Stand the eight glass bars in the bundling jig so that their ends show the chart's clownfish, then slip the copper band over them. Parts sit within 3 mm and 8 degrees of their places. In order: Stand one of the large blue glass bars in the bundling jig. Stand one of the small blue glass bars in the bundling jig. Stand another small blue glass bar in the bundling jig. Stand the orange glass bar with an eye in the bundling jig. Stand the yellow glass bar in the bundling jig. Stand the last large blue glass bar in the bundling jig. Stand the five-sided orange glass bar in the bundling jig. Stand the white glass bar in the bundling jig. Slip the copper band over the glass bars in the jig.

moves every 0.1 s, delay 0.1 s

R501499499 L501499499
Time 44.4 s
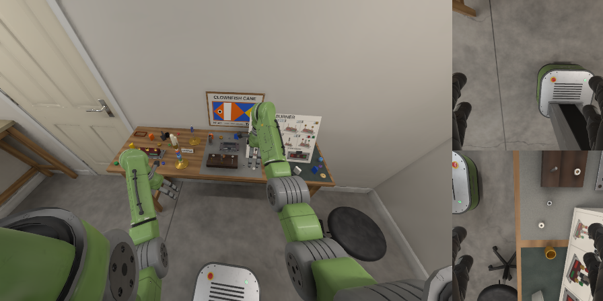C548 R533646379496600504505497600126t518426647i518574647m482574647r482426647e543601302 L422664334503600503599497488126t518574647i518426647m482426647r482574647e447621263

R501492499500501501500 L499492499501498500500
R501481499500503503500 L496481500503495500500
R504470498500505505500 L486476503506491500500
R507461497500507506500 L473477508507488500500
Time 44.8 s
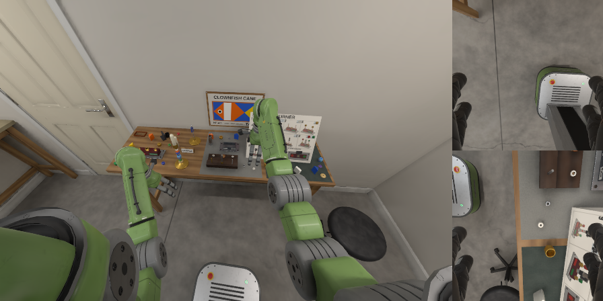C548 R533640379493600504508497600126t518426647i518574647m482574647r482426647e544599302 L420659335503600506600497493126t518574647i518426647m482426647r482574647e447619263

R514458495500508507500 L462482512508487501500
R525461493500508507500e518476497 L456489515509486502500
R534469490500508507500e522476491 L454493516509486502500e483508517
R541477487501508507500e525482488 L454495515509486503500e482509516
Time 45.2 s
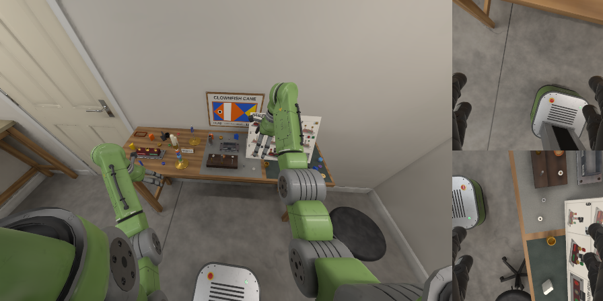C548 R541624377483598506520497598126t518426647i518574647m482574647r482426647e549592302 L402653342500598518599498514126t518574647i518426647m482426647r482574647e442618267

R546486484501508507500e527490486 L455497515509485504500
R548491484501508508500e527497488 L455497515509485504500e491504507
R547496484500507507500e526499489 L454498515509486504500
R544498485501507506500e523497489 L454498515508486505500e490501507
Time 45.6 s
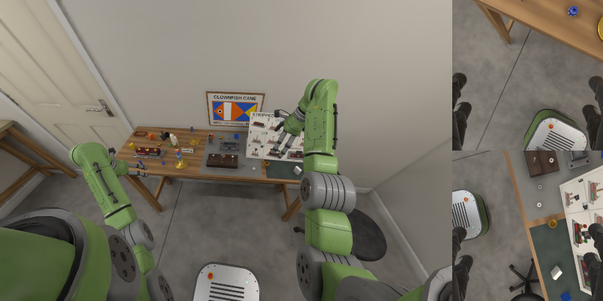C548 R560617371473596511533498595126t518426647i518574647m482574647r482426647e560586295 L382651349491595530594498535126t518574647i518426647m482426647r482574647e434619274

R537499488501506506500 L456499515508486506500
R532499489501505505500 L459499514507486506500
R526499491501505503500 L464499513507488505500
R521499492501504502500 L469498511506490505500
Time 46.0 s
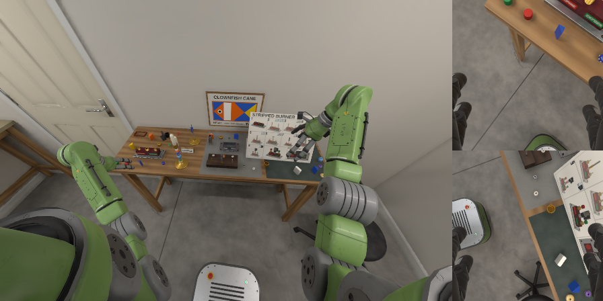C548 R575617366466593515541500591126t518426647i518574647m482574647r482426647e569586290 L362651356478591536585499553126t518574647i518426647m482426647r482574647e426618279

R513500494500502502500 L475499508505492504500
L481499506504493504500
R501500499500500500500 L489499504
hold
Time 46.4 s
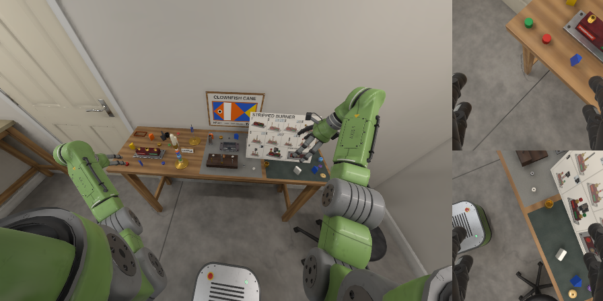C548 R580617365465592517544500590126t518426647i518574647m482574647r482426647e572587289 L352650360469587538578500563126t518574647i518426647m482426647r482574647e422618282

L500499499
R501499498
hold
L501499499
L501499499500499500500
R501499497 Le500506501
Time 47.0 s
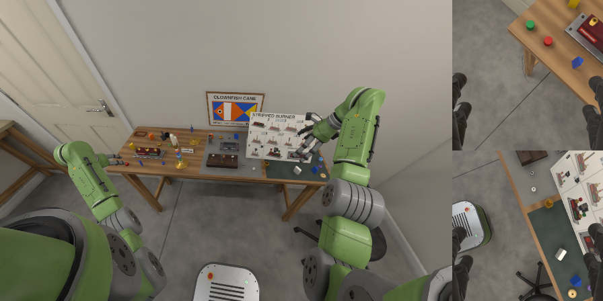C548 R580617365465592517543500590126t518426647i518574647m482574647r482426647e572587289 L351650360469587539578500563126t518574647i518426647m482426647r482574647e422618282

L501498498
L501499498
hold
L501499499
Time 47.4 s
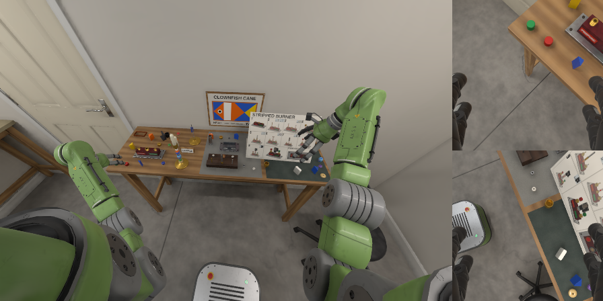C548 R580616365465592517544500590126t518426647i518574647m482574647r482426647e572587288 L351650360469587538577500563126t518574647i518426647m482426647r482574647e422618282

hold
B504501500
B511501501
B519502502
B526503503
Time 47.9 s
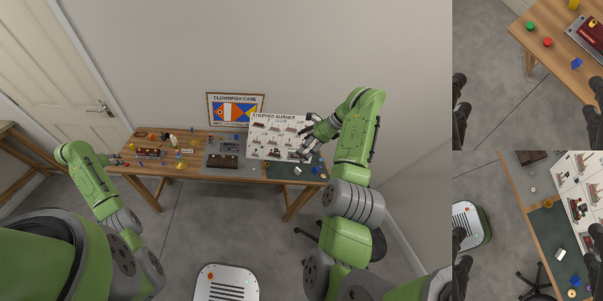C548 R580616365465592517543500590126t518426647i518574647m482574647r482426647e573587290 L351650361469587539577500563126t518574647i518426647m482426647r482574647e422619284

B532504504
B537505505
B542506505
B546506505
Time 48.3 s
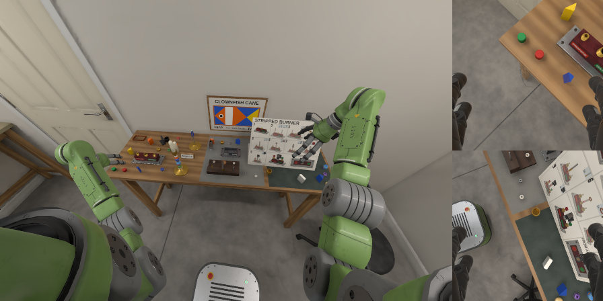C548 R580617365465592517543500590126t518426647i518574647m482574647r482426647e572587289 L351650360468587538577500563126t518574647i518426647m482426647r482574647e421618283

B550506506
B552507506
B553507506
B553507506
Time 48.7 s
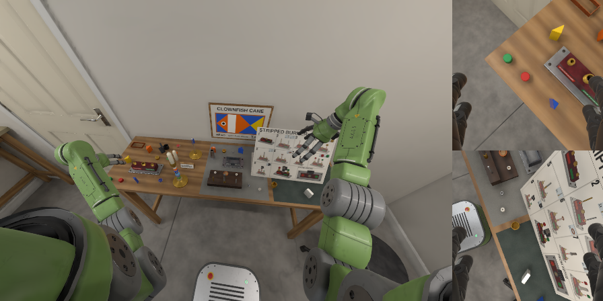C548 R580616365465592517543500590126t518426647i518574647m482574647r482426647e572587289 L351650360469587538577500563126t518574647i518426647m482426647r482574647e422618283

B552506506
B550506506
B547506506
B543506505
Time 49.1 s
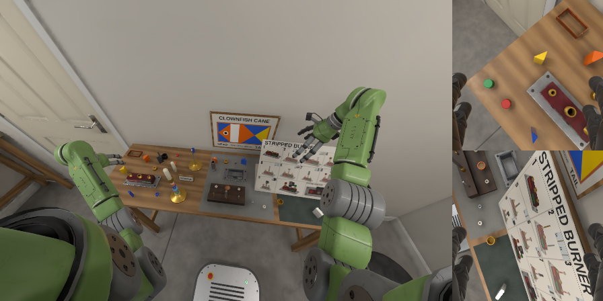C548 R580617364465592517543500590126t518426647i518574647m482574647r482426647e572587288 L351650359469587538577500563126t518574647i518426647m482426647r482574647e422618281

B538505505
B533504504
B527503503
B521502502
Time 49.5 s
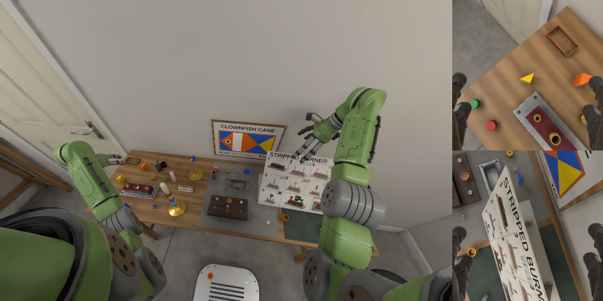C548 R580617364465592517543500590126t518426647i518574647m482574647r482426647e572587287 L351650359469587538577500563126t518574647i518426647m482426647r482574647e422618281

B514502502
hold
hold
hold
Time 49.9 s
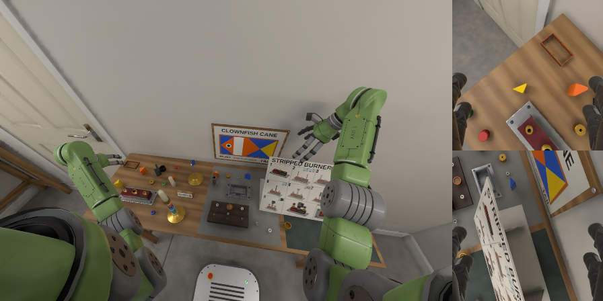C548 R580617364465592516543500590126t518426647i518574647m482574647r482426647e572587286 L351650359468587538577500563126t518574647i518426647m482426647r482574647e422618280

hold
hold
hold
hold
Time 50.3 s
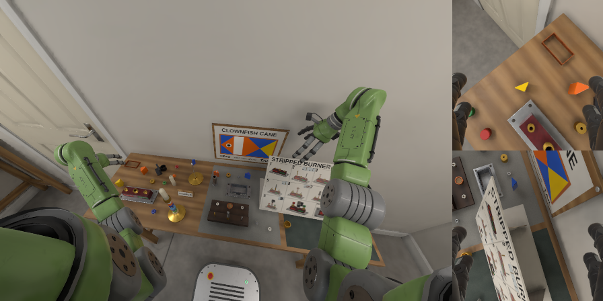C548 R580616365465592517543500590126t518426647i518574647m482574647r482426647e573587289 L351650360469587538577500563126t518574647i518426647m482426647r482574647e422618283

hold
hold
hold
hold
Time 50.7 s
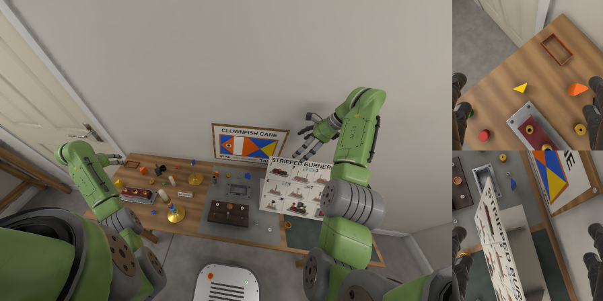C548 R580617365465592517543500590126t518426647i518574647m482574647r482426647e572587288 L351650360469587538577500563126t518574647i518426647m482426647r482574647e422618282

R501496499e500496502 L501495499e500496501
R501488500e500488502 L501488500e500488501
R500481499e500482501 L501481500e500481501
R500480498e500480501 L500479499e500479501
